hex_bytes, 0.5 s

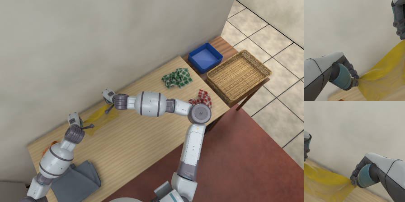R -339 1164 557, -21 98 5, -57 -16 81, 0, tips 19 55 153, 30 65 155, 3 60 154. L -531 1199 420, -10 99 14, 56 17 -81, 0, tips 20 -47 154, 31 -63 155, 3 -60 154. Base. Camera 1500, -3 90 43, 100 4 0

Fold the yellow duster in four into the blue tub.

7D0B0C937800800800FF980080080080080080080080080081C4DC99A800800800FF8800800800800800800800800800800800800
